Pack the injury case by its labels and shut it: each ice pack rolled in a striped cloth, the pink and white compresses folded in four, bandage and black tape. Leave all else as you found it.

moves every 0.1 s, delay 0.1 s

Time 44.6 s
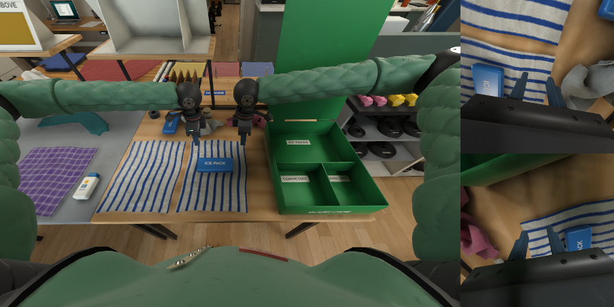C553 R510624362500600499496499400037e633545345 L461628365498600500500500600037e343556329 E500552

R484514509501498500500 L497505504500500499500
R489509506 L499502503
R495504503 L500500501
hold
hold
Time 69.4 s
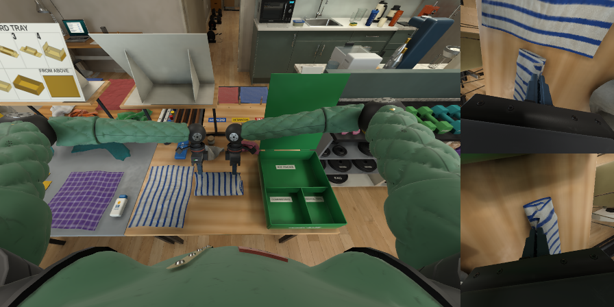C553 R503671349500592462500462408002e621580348 L460671349500592462500538592002e347580328 E500552

R501508505 L501508504
R501503501 L501503502
R501500500500500500500
L501498499500500500500
R501499499
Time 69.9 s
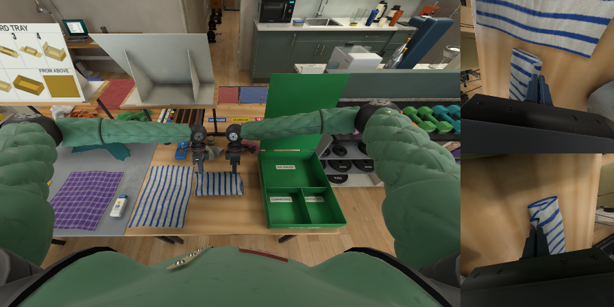C553 R503674351500591459500459409002e620582348 L460674351500592460500540592002e349582329 E500552

L501499500
R501501501499500500500 L501501502499500500500
R501503504498500500500 L501504504498500500500
R501507507498500500500e492505503 L500507506498500500500
R501509508497500501500e491506503 L501509507497500500500
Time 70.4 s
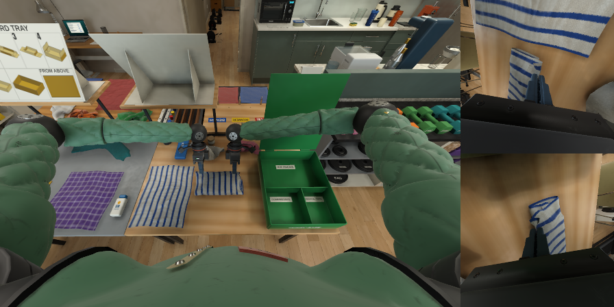C552 R503675353500591458500458409002e619583348 L460676353500591458500542591002e350582330 E500552

R501511507496500501500 L501511506496500500500
R501512504496500500500 L501511504496500500500
R501513502497500500500 L501512502497500501500
R501513500497500500500 L501513501497500501500
R501511497498500500500 L501512498498500500500
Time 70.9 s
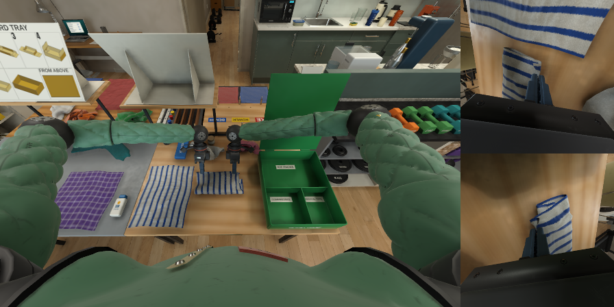C553 R503682356500588452500452412002e616587349 L460682356500588452500548588002e354586331 E500552

R500509496499500500500 L501509496499500500500
R500506495 L500506495
R501504495 L501503495e505502503
R501501496
L501499498
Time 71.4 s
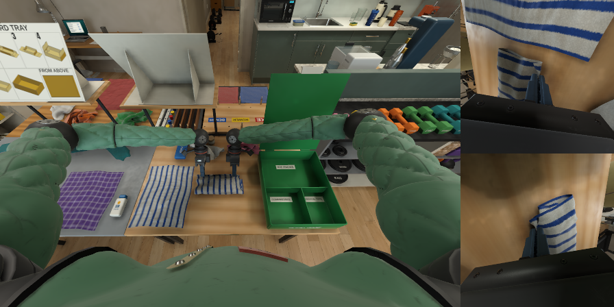C553 R503687354500587450500450413002e615590348 L460687354500587450500550587002e355589331 E500552

hold
hold
L501498500
R501498499500500500523 L501498500500500500524
R501496500 L501495500
R501494501 L501493500
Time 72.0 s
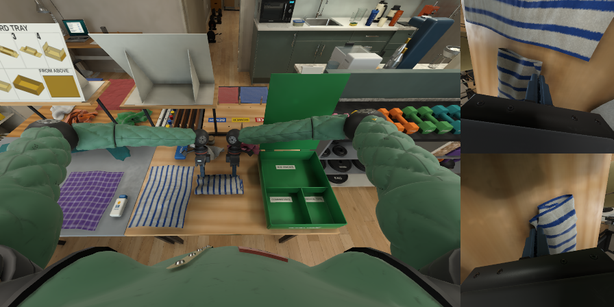C553 R503687354500587450500450413002e615590348 L460687354500587451500549587002e355589331 E500552

hold
R501497499
hold
hold
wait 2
R500490503503500500540 L499490502503500500540
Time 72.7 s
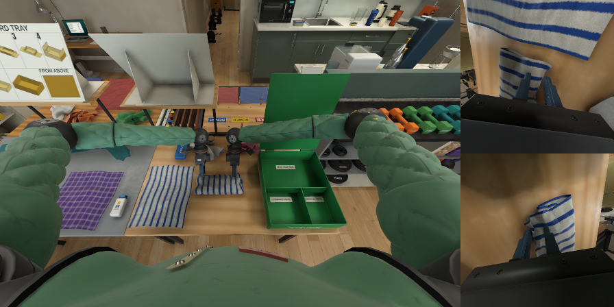C553 R503685354500587450500450413025e616590348 L460685354500587450500550587026e355588332 E500552

R500482506507500500540 L498482506507500500540
R501478506511500500540e504482504 L495477507511498501540
R501478504512500500540e504481504 L493476506513495501540
R499482501510500500540 L490479505512490502534
R496488498507500500540 L488484504510487503500
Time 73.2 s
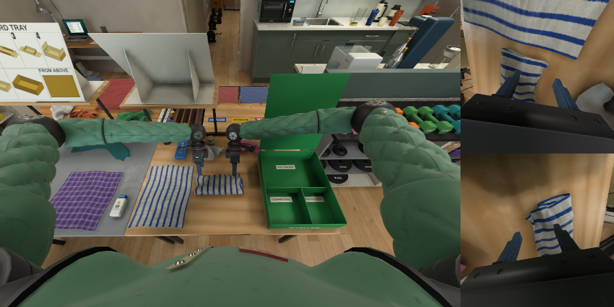C553 R503677357500593462500462407069e618582349 L458677357501593463497537593075e349582329 E500552

R494492495506500500519 L486487503509486503500e485489489
R493492492506500500500 L484487504509485503500
R492493491506500500500 L483489503509485503500
R490493489506500500500 L483490502509485503500
R490494489506500500500 L483491502509485503500
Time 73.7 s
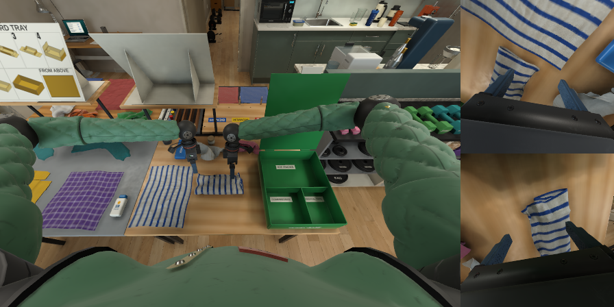C553 R500673355500597474500474403110e618579350 L450670360503598481471519594090e339576321 E500552

R490495489506500500500 L483492502509486503500
R490497490506500500500 L484494502509486503500
R491498491506500500500 L485496503509486503500
R493499493504500500500 L487498503508485501500
R494499493503500500500 L488498504507484499500e491499488
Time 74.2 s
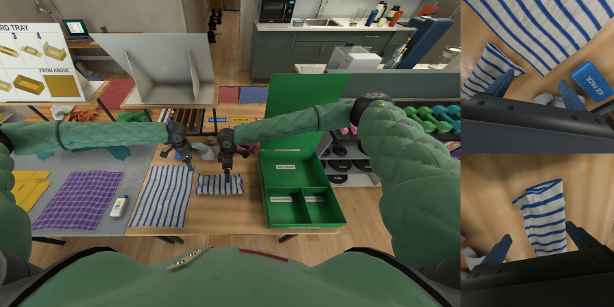C552 R494671350500599485500485401110e614578353 L441667362501600498446502584090e332574312 E500552

R494499493503500500500 L490499504506484497500
R494499493 L490499504506484497500
R494499492502500500500 L490499505506484497500
R494499493503500500500 L489498507507484497500
R494499493503500501500 L490499507506484497500
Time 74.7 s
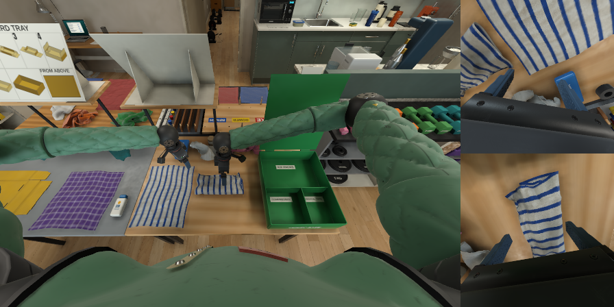C552 R490671347500599489500489401110e611579354 L435668365504599510424496565090e326574304 E500552

R494500493502500501500 L490499507506484497500
R494500494502500500500 L490499509506484497500
R494500494503500500500e488499505 L491500509506484497500
R494500494503500500500e490500504 L491500509506484497500e498502496
R495500495502500500500 L491500510507484497500
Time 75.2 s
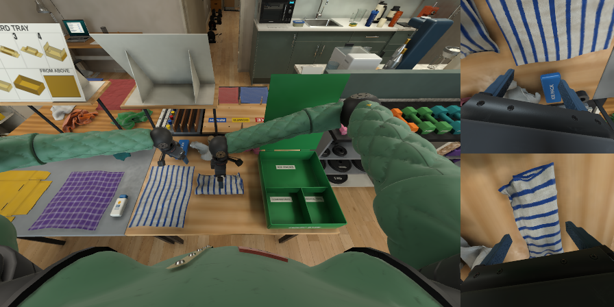C552 R487672344500600494500494400110e607580356 L429668370505597522408496539090e322576297 E500552

R495501494502500500500 L491500511507484497500
R495502494503500500500 L492501510506485497500
R496502495 L493501509505486498500
R497501496502500500500 L495500508505487498500
R498501497 L497500506504490498500
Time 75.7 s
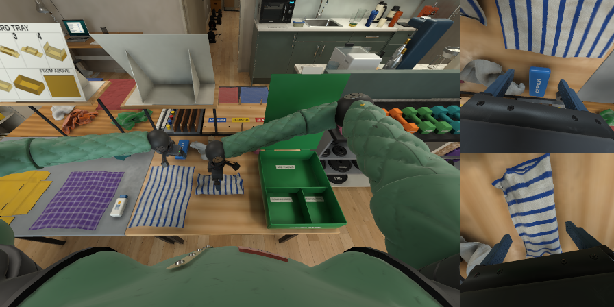C552 R484673342500600498500498400110e603581357 L424669375502594533401498511090e321578294 E500552

R499500497 L498500504503493499500
R500500498 L499499502
hold
hold
hold
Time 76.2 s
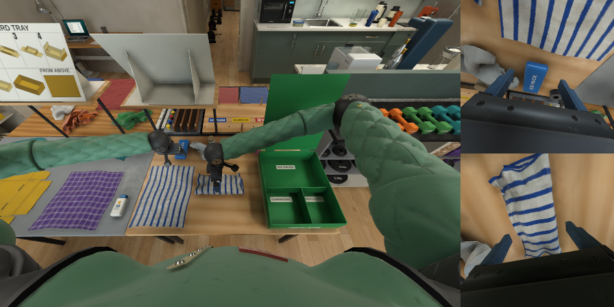C552 R483674341500600499500499400110e602582357 L423670378500593537400500500090e321579294 E500552

R501502499
R501507499
R501513499
R501516500
R501517500
R500516499
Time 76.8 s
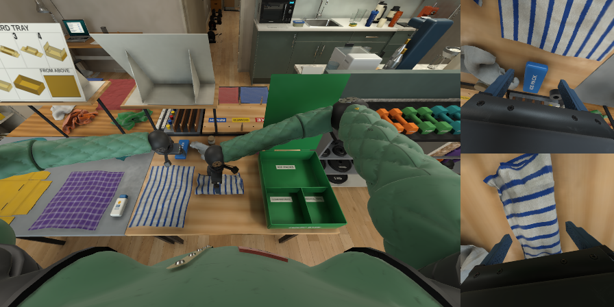C552 R483679341500600499500499400110e602585356 L423670378500593537400499500090e321579294 E500552

R500515499
R501512499e495506500
R501510499501500500500
R501506499
R501502499
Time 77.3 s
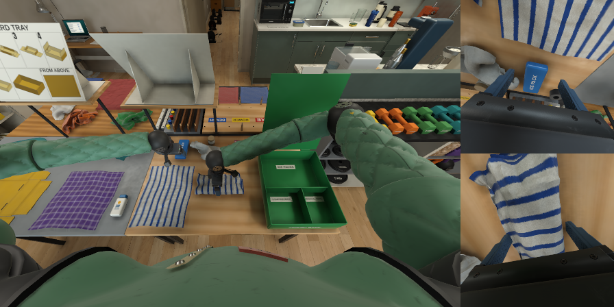C552 R483687341500600500500500400110e600589355 L423669378500593537400499500090e321579294 E500552

hold
hold
R501499498500500500496
R501499497
R500499496500500500496
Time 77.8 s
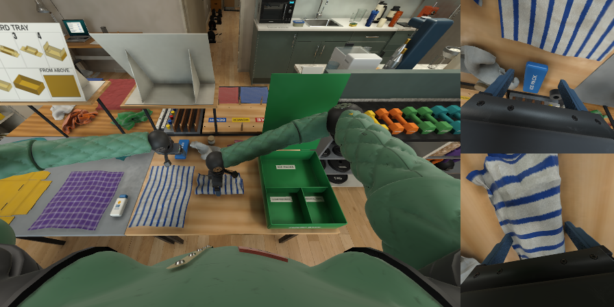C552 R483688341500600500500500400106e600589355 L423669378500593537400499500090e321579294 E500552

R500498495
R501498495500499500496
R501499495
R501499497500500500496
R501499497
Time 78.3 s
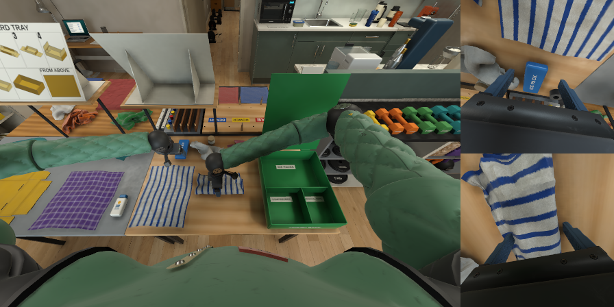C552 R483688339500600500501500400094e600590355 L423669378500593537400499500090e321579294 E500552

R501499498500500501496
R501499499
R501498500500500500496
hold
R500499499500500500496
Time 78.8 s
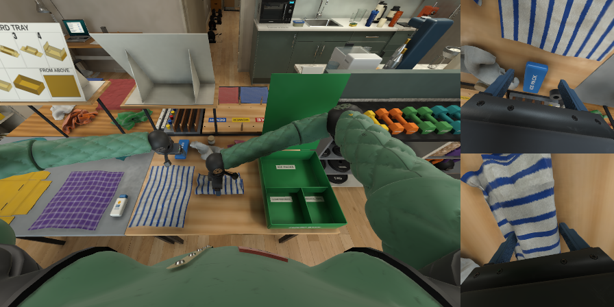C552 R483688339500600500501500400087e600590355 L423669378500593537400499500090e321579294 E500552

hold
R501499499501500500496
R501497499
R501490498500500500496
R502480499
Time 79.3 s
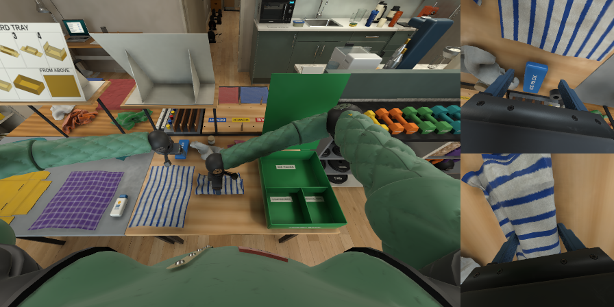C552 R483687339500600500501500400074e600590355 L423669378500593537400499500090e321579294 E500552

R503470499500500500496
R505464499e506479504
R510462500501500500496e511475503
R516462501e517475500
R522466502501500500496e522476497
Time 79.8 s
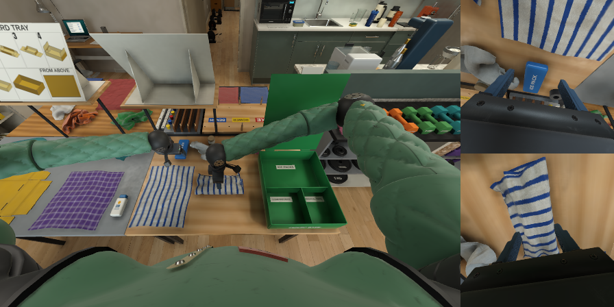C552 R486671339500600501501501400067e604581356 L423670378500593537400500500090e321579294 E500552

R527469503502500500500
R532476504502500500496
R535481504502500500500
R537486504502500500496
R538489505
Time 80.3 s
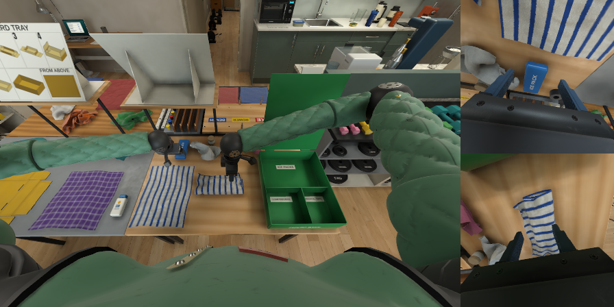C552 R503657342499600505501505400055e624568350 L422669378500593537400499500090e321579294 E500552

R539492505501500500496
R539494505501500500500e535487479
R540495505502500499496
R540495506502500499500
R541496505502500500496
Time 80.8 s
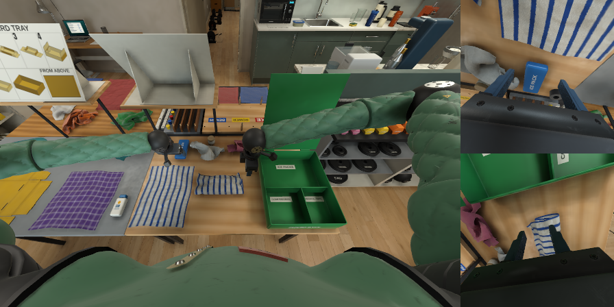C552 R521654345500600507501507400047e639563341 L422670378500593537400499500090e321579294 E500552

R540497506
R540498506501500500496e530492472
R539499506e528493472
R540499506502500500496e528492470
R540500505
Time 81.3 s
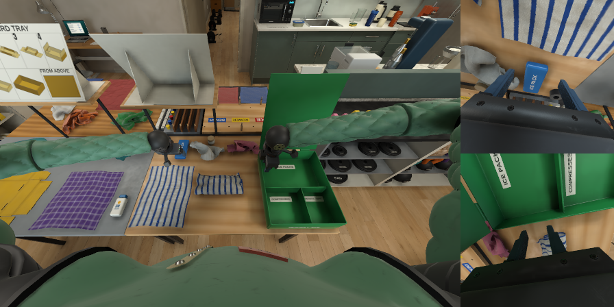C552 R542654349500600509501509400034e658559325 L422670378500593537400499500090e320579294 E500552

R540500505502501499496
R539501506
R540502507502500500496
R540503507
R539504507502500500496e518496471
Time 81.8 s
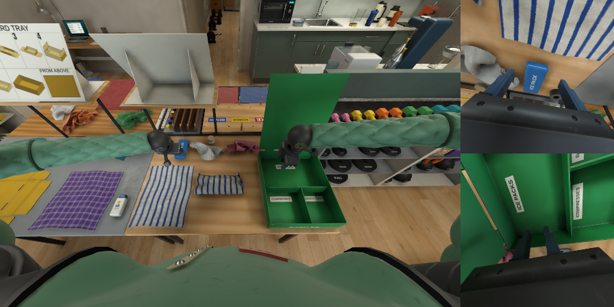C552 R562655353500599512500512401027e672556306 L422669378500593537400499500090e320579294 E500552

R536507507e513497477
R528514505502500500496e508503484
R518520504502500500500e502506495
R511519503502500499496e498508502
R506513501e498505504
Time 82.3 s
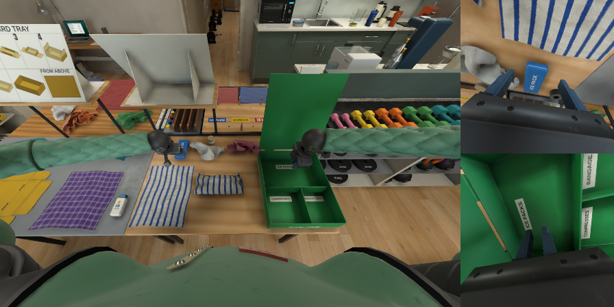C552 R577662356499599515500515401014e679557294 L422669378499593537400499500090e320579294 E500552

R503507499500500500496
hold
R499499499500500500497
R499498499
R500498499501500500497
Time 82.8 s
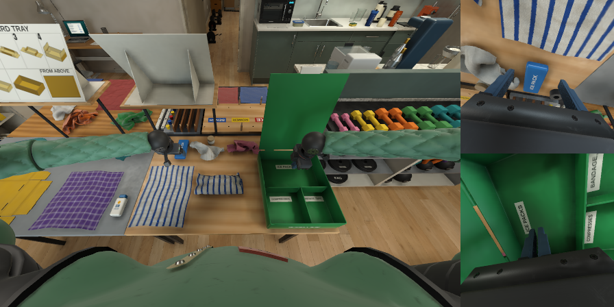C552 R578665356500599515500515401005e679558293 L422669378499593537400499500090e320579294 E500552

hold
R494498498500500500540
R484495496498500500540
R471491493497500500540
R460489490497500500540
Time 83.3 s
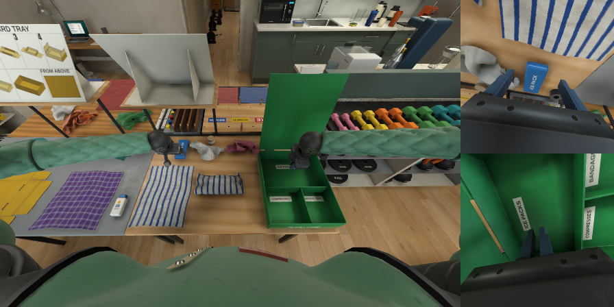C552 R574664356500599514500514401021e678558296 L422669378499593537400499500090e320579294 E500552

R453490489496500500540e473501544
R452491489496500500540
R453494489496500500539
R452497488497500500500
R451499487497500500500e461510544
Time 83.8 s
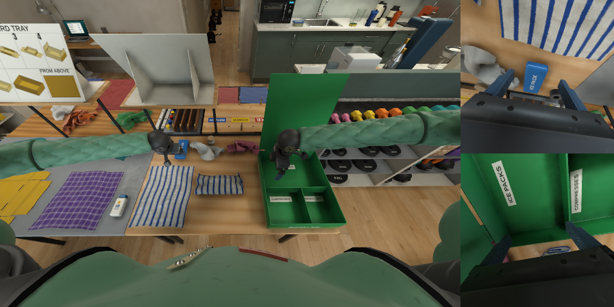C552 R550660350500600507500507400110e666560315 L422670378500593537400499500090e320579294 E500552

R452501488e460509542
R451502488498500500500e459512540
R453503489498500500500e458515536
R453504490498500501500e458514533
R452506491498500501500e454513533
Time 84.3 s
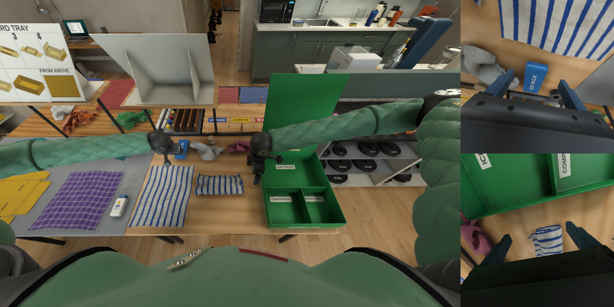C552 R524661344500600504500504400110e645565335 L422670378500593537400499500090e320579294 E500552

R453507493
R452509495499500500500
R454512496
R455516497
R460518498499500501500
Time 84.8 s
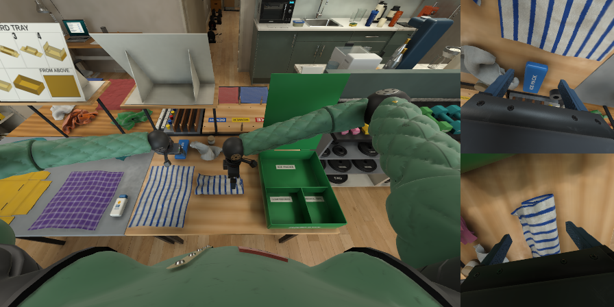C552 R499667342500600501500501400110e621574351 L422670378500593537400499500090e321579293 E500552

R465518498e461518512
R473515498
R480511498
R488507499
hold
